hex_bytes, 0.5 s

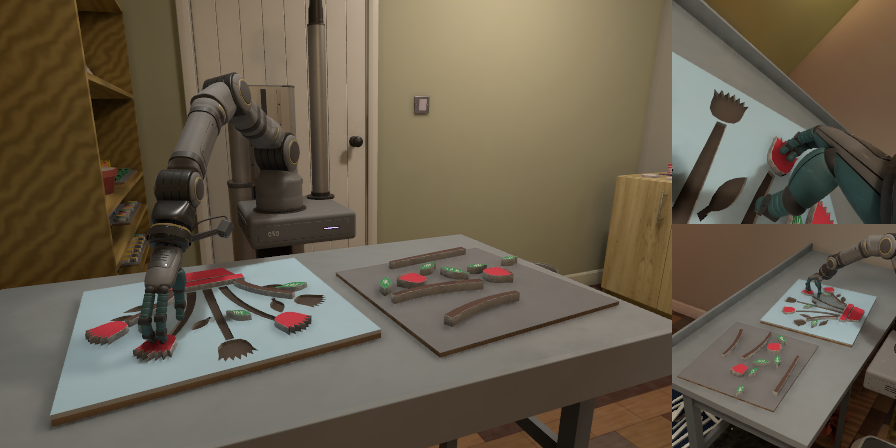R -254 294 574, 0 100 -1, -7 -1 -100, 58, tips 12 4 104, 18 75 105, 3 74 105. Base. Camera 329, 0 24 97, 100 2 0

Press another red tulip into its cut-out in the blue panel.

80580973F80080080048A800800800800800800800800800800800800
